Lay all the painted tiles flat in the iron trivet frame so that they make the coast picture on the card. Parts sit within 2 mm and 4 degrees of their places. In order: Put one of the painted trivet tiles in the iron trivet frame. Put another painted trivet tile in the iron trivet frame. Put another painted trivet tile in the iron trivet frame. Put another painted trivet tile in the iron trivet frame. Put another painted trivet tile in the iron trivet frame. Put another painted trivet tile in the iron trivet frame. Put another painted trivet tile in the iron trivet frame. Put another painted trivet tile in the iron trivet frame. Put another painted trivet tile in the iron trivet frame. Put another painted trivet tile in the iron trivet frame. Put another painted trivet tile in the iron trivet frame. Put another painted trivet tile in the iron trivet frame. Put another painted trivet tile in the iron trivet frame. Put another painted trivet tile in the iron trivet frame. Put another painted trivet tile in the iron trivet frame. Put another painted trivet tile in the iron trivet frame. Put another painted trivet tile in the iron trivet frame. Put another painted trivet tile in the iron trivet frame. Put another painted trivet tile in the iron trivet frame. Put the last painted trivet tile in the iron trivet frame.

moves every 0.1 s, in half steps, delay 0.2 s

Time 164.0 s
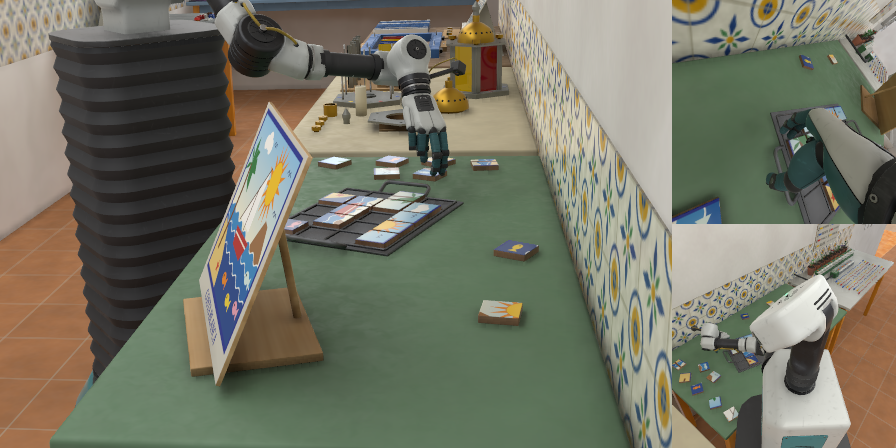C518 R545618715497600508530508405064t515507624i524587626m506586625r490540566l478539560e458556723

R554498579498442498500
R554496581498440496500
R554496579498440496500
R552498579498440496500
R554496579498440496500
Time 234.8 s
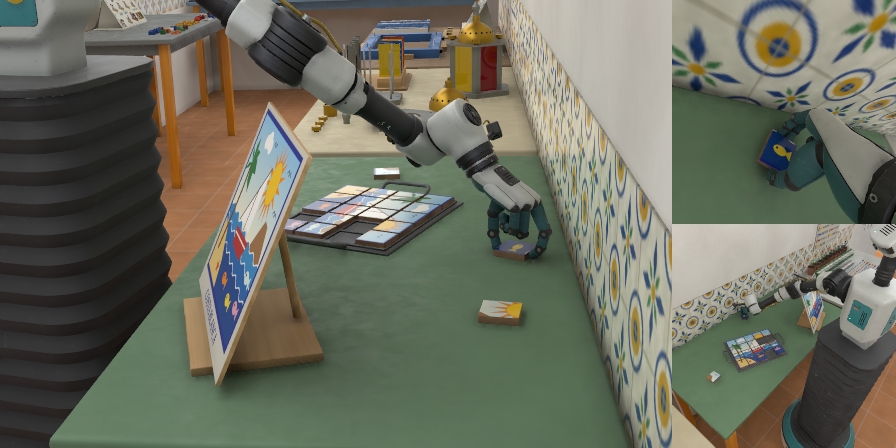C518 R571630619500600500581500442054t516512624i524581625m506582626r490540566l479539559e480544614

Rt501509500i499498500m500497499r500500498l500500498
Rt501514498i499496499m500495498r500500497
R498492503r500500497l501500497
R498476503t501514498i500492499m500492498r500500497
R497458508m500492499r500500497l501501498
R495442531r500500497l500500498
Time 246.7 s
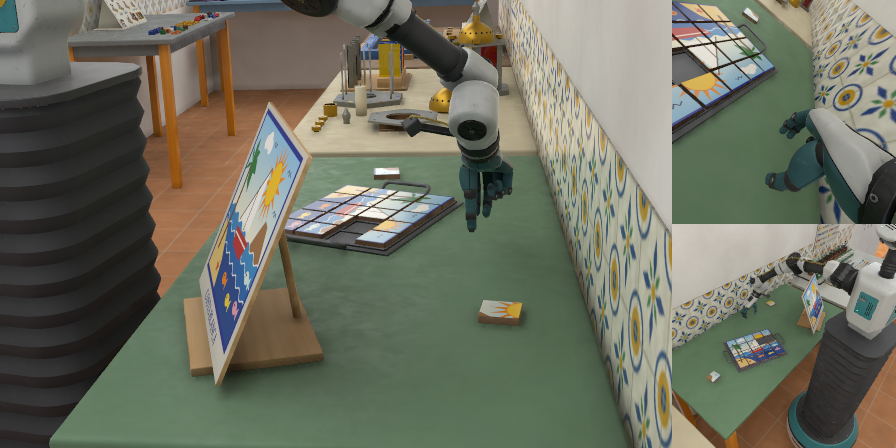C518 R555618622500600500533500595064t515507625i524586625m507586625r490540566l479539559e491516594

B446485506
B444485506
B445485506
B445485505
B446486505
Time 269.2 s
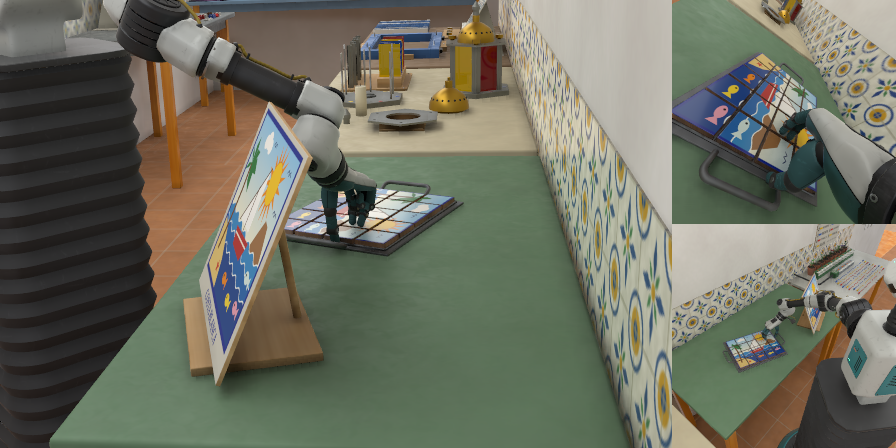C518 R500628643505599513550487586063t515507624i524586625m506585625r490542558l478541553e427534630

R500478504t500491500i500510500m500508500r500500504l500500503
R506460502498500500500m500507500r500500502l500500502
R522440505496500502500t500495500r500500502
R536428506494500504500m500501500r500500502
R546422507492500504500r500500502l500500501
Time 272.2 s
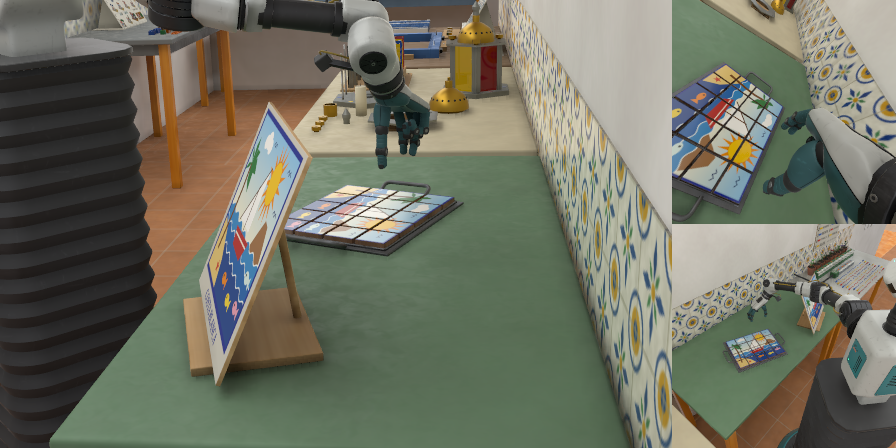C518 R523596645500600500550500587084t515497624i524596625m507596625r490540566l479539560e437524633

done
